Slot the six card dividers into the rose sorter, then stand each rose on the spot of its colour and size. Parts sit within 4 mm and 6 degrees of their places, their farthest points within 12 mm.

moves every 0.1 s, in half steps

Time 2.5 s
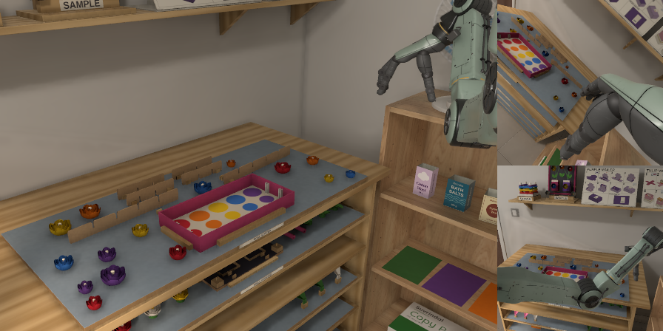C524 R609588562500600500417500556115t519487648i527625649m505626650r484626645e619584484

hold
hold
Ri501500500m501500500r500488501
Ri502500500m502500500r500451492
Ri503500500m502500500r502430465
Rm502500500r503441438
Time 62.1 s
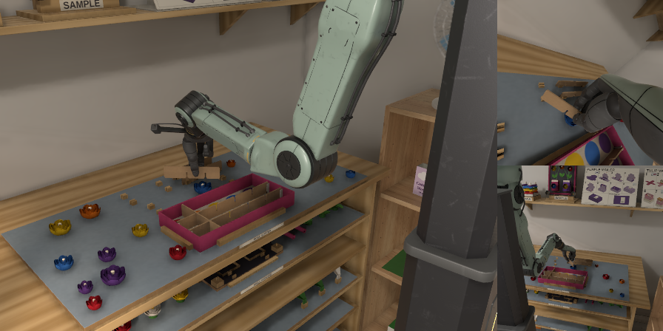C524 R465641550500600507506493600000t520548648i531565649m508565649r487551568e529592455

R569502482500538497500
R569500482500538497500
R569500482498536499500
R567502481500536500500
R569502482501538498500
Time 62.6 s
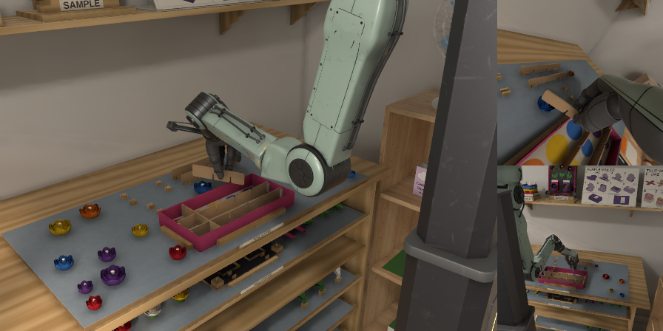C524 R484641545502600506539493592000t520548648i531565649m508565649r487551568e534594450

R569500482500538497500
R569500482498538499500
R568504484498536499500
R562504484498534499500
R551510486500526497500
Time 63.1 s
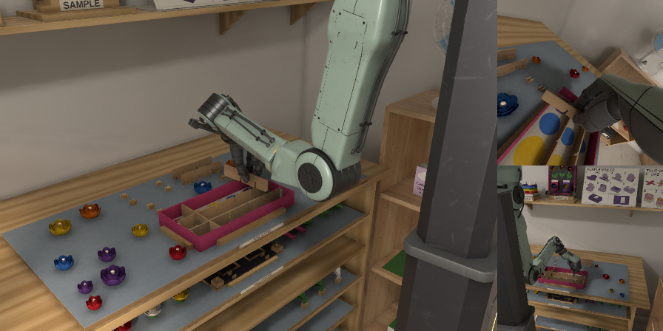C524 R502641541504600505568494573000t520548648i531565649m508565649r487551568e538594447

R536516489500518497500
R519512495
hold
hold
hold
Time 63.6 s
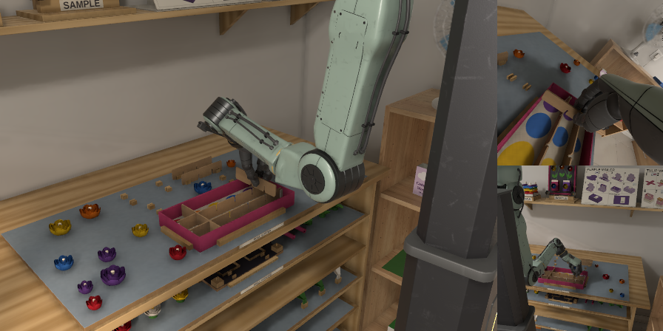C524 R507643539505600505574493567000t520548648i531565649m508565649r487551568e539595446

R500502500501500498500
R500506500504500495500
R500510500503498492500
R500512500502498494500
R500512500501498498500
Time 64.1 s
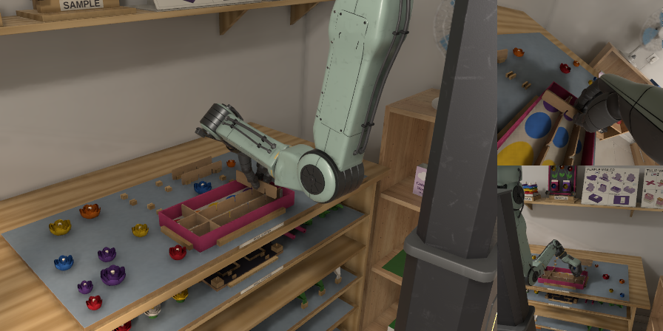C524 R507646539509599507573489568000t520548648i531565649m508565649r487551568e539595446

R500512500
R501512498
R500510500
R500510500
R500512500
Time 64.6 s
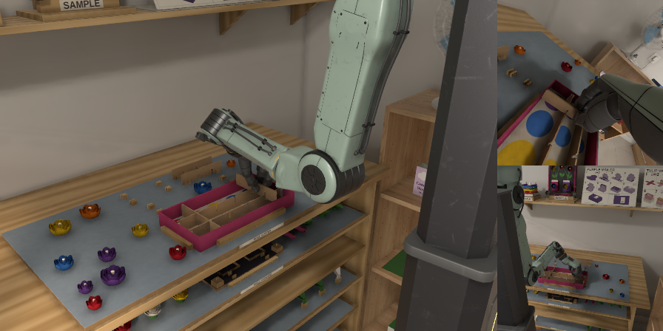C524 R507649539509599507572489568000t520548648i531565649m508565649r487551568e539595446

R500514500
R500514500
R500512500
R498512499
R498512499
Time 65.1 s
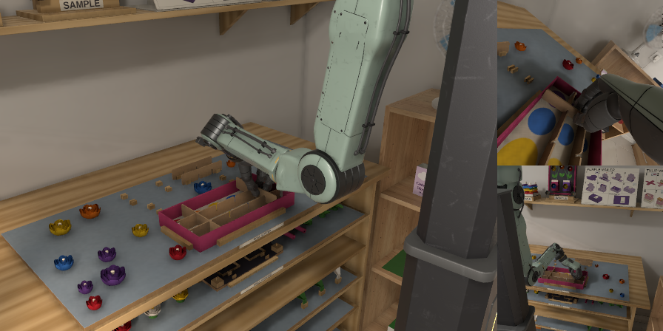C524 R507652539509599507572489568000t520548648i531565649m508565649r487551568e539595446

R500512500
R500512500
R500512500
R500512500
R500512500
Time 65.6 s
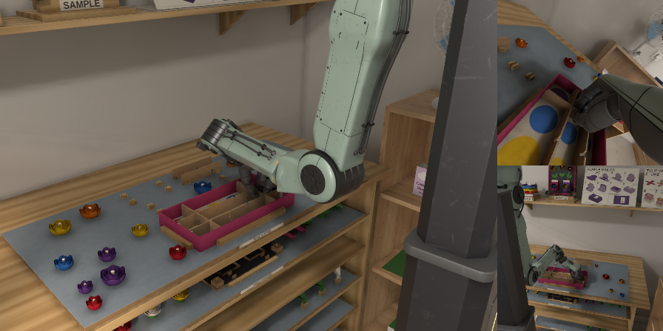C524 R507655539509599507572489568000t520548648i531565649m508565649r487551568e539595446

R500510500
hold
hold
R499500502
hold
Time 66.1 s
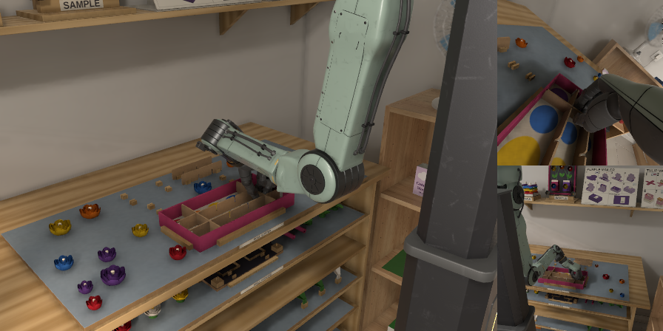C524 R507655539509599507572489568000t520548648i531565649m508565649r487551568e539595446

hold
R500502500
R500500500
hold
hold
hold
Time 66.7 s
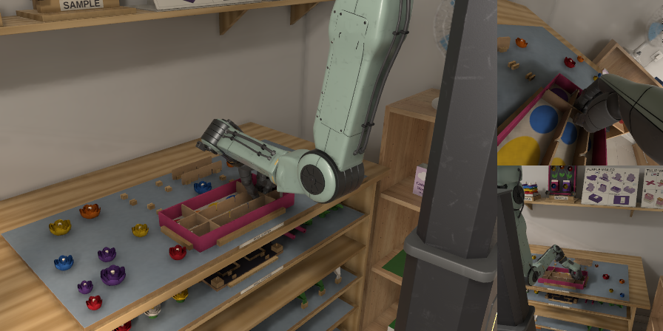C524 R507655539509599507572489568000t520548648i531565649m508565649r487551568e539595446

hold
R500502500t501508498i499496499m500495498
R500506500t499500500i500499500m500499500
Rt500499500i500501500m500501500
hold
Rt500500499i500501500m500501500
Rt500499500i500501500m500501500
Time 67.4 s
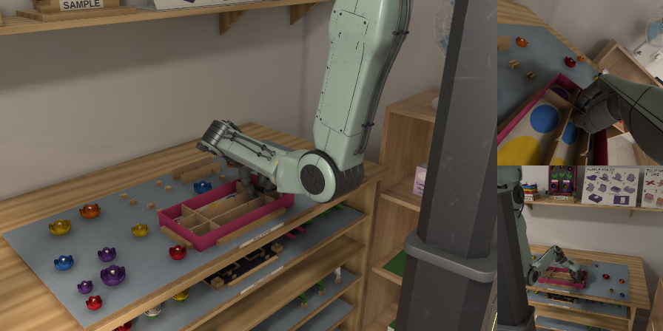C524 R507656539509599507572489568002t519546648i531567650m508567650r487551568e539595446

Rt500495500i500505500m500506500r500500501
Rt500493500i500506500r500498505
Rt500495500r500499506
R500500500r500499506
Rr500499506
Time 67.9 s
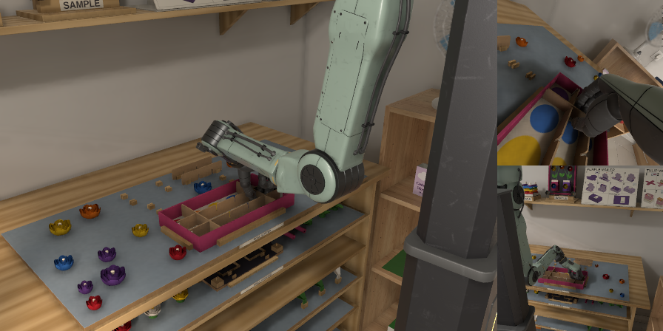C524 R507656539509599507572489568014t519540648i531573650m508573650r487550574e539595446

Ri499500500r500499505
R500488500r500499504
R499468502
R495456506500494500500
R490454513500480500500
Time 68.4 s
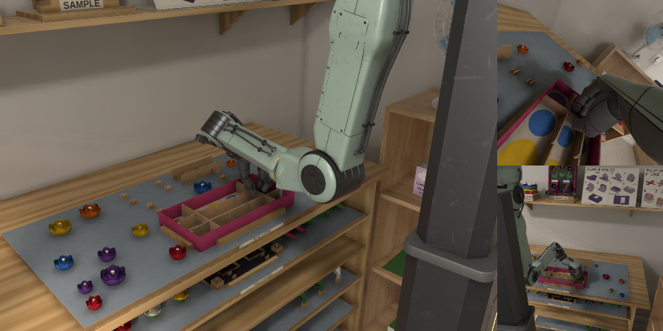C524 R507649540509599507570489571014t519540648i530573650m508573650r487548579e539595446

R483460522500470500500
R479472531500466500500
R475486536499466502500
R473494539499466502500
R469498541502464501500
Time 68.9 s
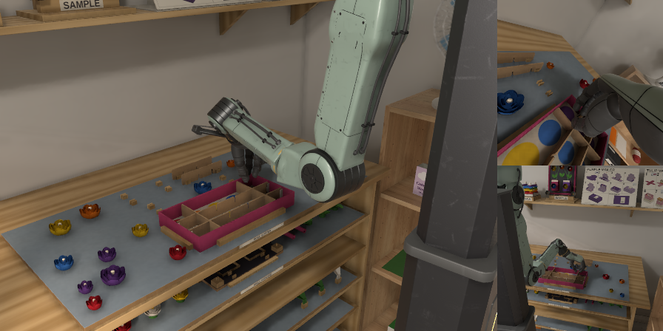C524 R500643550506599508543490590014t519540648i530573650m508573650r487548579e540595447

R470500540502464501500
R471500538499464502500
R473500539499464502500
R471500541500466503500
R471502541499466502500
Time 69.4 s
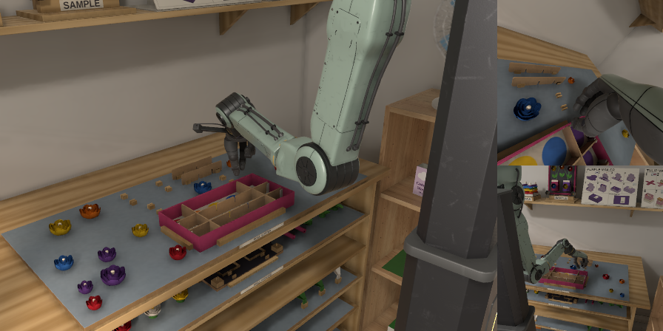C524 R492643561502600509511491599014t519540648i530573650m508573650r487548579e538594452

R470502540499464502500
R470500540500464503500
R473500539500466503500
R473500539500466500500
R471500541500464500500
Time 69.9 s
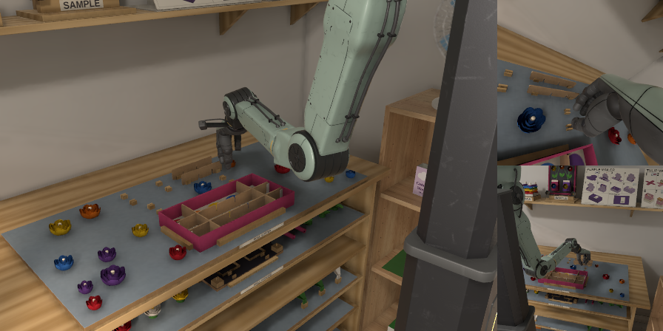C524 R483643572499600508477492597014t519540648i530573650m508573650r487548579e535591461

R470500540499464502500
R471500541499466502500
R471500541499466502500
R471502541499466502500
R470502540499464502500
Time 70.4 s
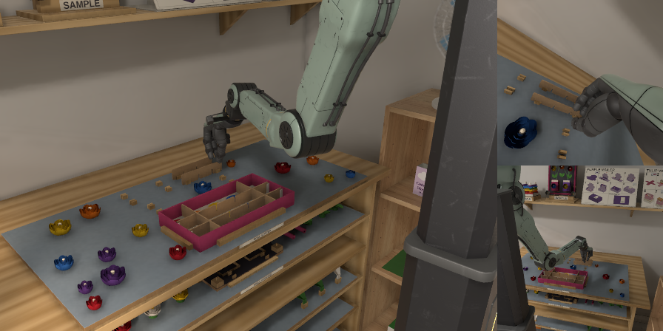C524 R475644583497600506446493584014t519540648i530573650m508573650r487548579e531585476

R472504537500468500500
R476506532500474500500
R486506522499482502500
R496502509
hold
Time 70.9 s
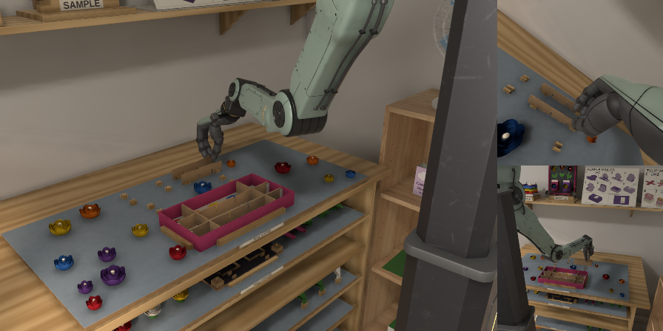C524 R471645589495600505433493574014t519540648i530573650m508573650r487548579e528578488

R500500497
hold
hold
hold
R497502500
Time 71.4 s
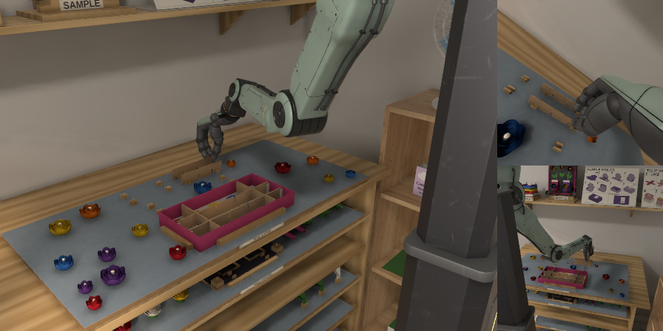C524 R471645589495600505433493574014t519540648i530573650m508573650r487548579e528579488

hold
hold
hold
R488508489
R477518477501500498500
R479532479
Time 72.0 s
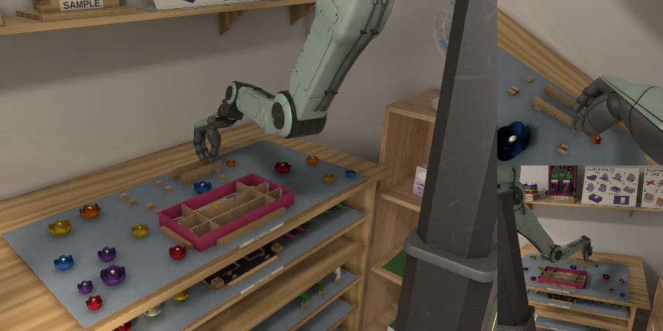C524 R468647587496600505433493574014t519540648i530573650m508573650r487548579e527579486

R487540488
R494538495
R500528500
R502514501
hold
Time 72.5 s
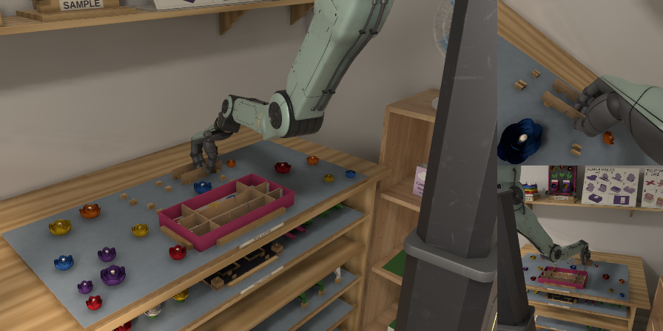C524 R466655585496600505433493574014t519540648i530573650m508573650r487548579e526579487

hold
hold
hold
hold
hold
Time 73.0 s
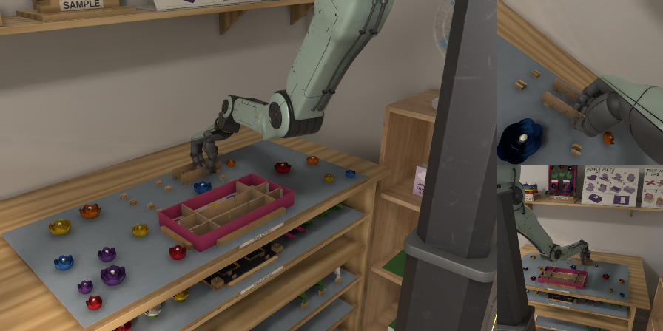C524 R466655585496600505433493574014t519540648i530573650m508573650r487548579e526579487

R500498500
hold
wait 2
Rt500502500i500497500m500497500
Rt500504500i500495500m500495500
Rm500495500
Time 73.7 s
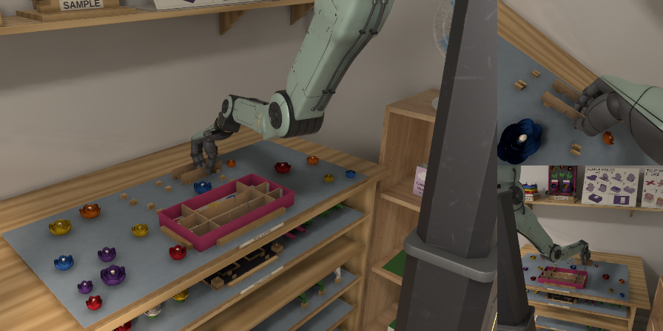C524 R466655585496600505433493574010t519541648i530570650m508570650r487548579e526579487

Rt500503500i500495500m500495500
Rt500503500i500495500m500495500
Ri500495500m500495500
Rt500503501i500496500m500499500
Rt500503499i500499499m500498499
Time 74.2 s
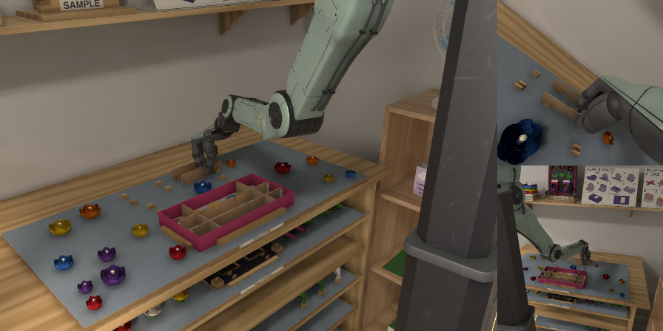C524 R466655585496600505433493574001t519544649i531564650m508564650r487548579e526579487

Rt501510496i499496498m500496497r500500497
Rt502516494i498493497m499492496r500500496
R500494500t502516494i498493497m499492496
R500484500i498492497m499491496r500500497
R500470500r500500497
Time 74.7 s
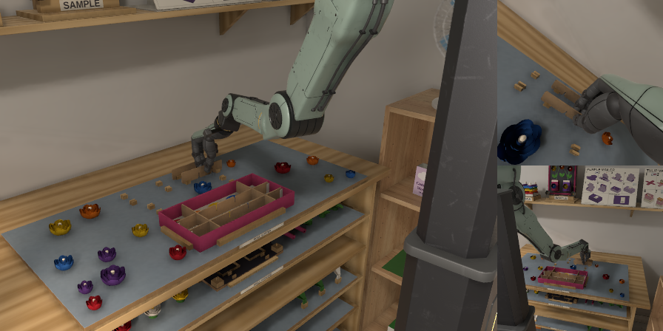C524 R466654585496600505433493574000t519547648i530563650m508564650r487548575e526579486

R500460500r500500497
R500456500r500501497
R500458500r500501497
R500468500
R500484500r500501497
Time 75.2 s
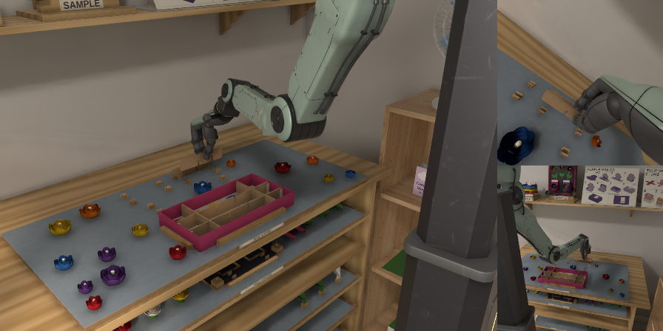C524 R466643585496600505433493574000t520546648i530563650m508563649r487549570e527580485

hold
hold
R510494480502514501500r500502499
R520490460502530501500
R524492448499538502500
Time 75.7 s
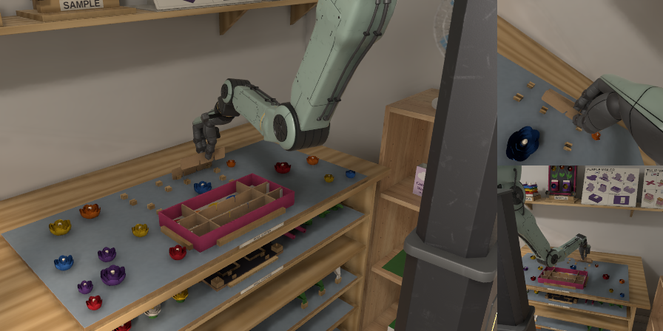C524 R468642581496600506441493581000t520546648i530563650m508563649r487552568e529584478

R524494448500538500500
R525500451500538500500
R523502453500538500500
R525502451500538500500
R526502449500538500500
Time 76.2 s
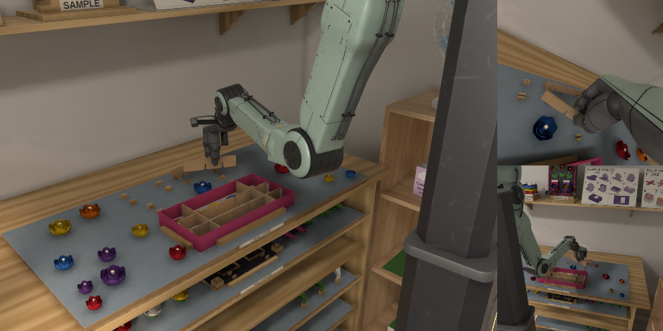C524 R475641568497600508474492596000t520546648i530563650m508563649r487552568e533591461

R526500449500538500500
R526500449500538500500
R525502451500538500500
R525502451498538499500
R525502451498538499500
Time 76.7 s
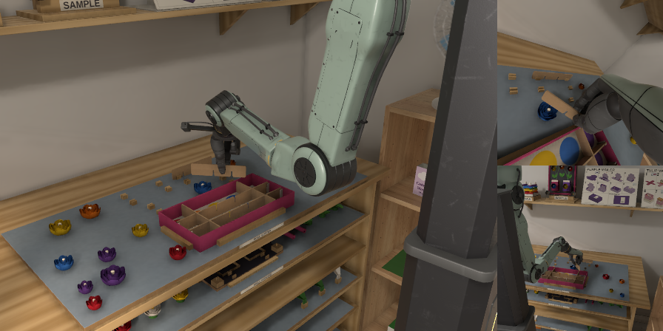C524 R483641554499600509510492599000t520546648i530563650m508563649r487552568e537594451

R523500450500538500500
R524502448500538500500
R526500449498538499500
R526502449498538499500
R523502453500538497500
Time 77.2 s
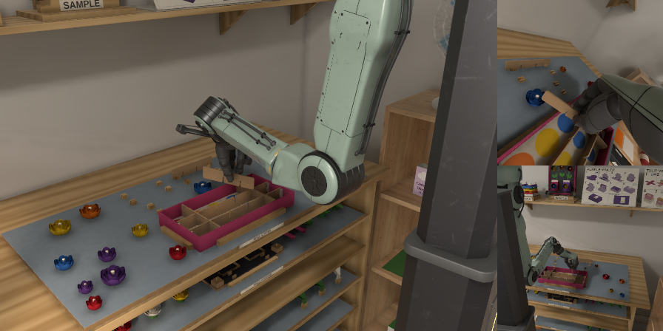C524 R490641540502600509544491589000t520546648i530563650m508563649r487552568e539595445

R523504453500538497500
R525506451498536499500
R523512457498530499500
R517516468498522499500
R509512482498512499500
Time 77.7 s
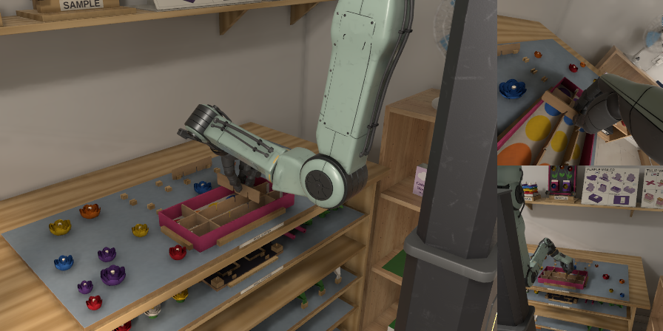C524 R496643529505600509569490572000t520546648i530563650m508563649r487552568e540595443

hold
hold
hold
hold
R499504502498500499500
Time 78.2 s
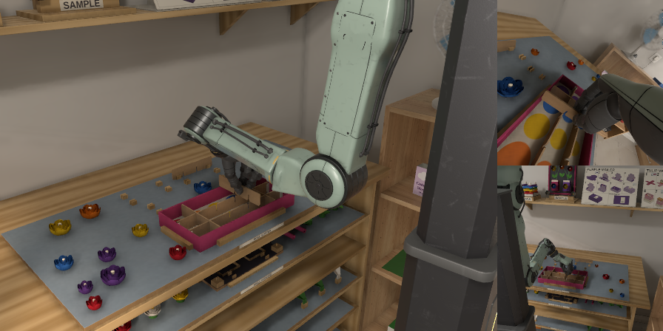C524 R496644528506600508570490571000t520546648i530563650m508563649r487552568e540595443

R499510502
R497512500498502499500
R500512500
R500510500
R501512498
